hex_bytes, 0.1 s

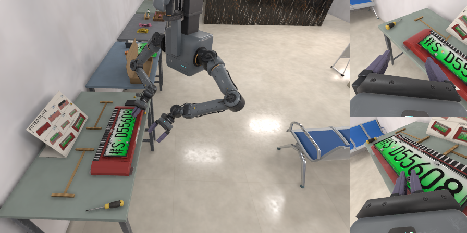R -310 993 1162, -50 41 -76, -84 -2 54, 15. L -122 904 859, -67 53 -52, -62 -1 79, 94. Base. Camera 1100, 1 66 76, 100 -1 0

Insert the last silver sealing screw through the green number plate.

7EC80181D800800800FF2800800800800800800000800800800
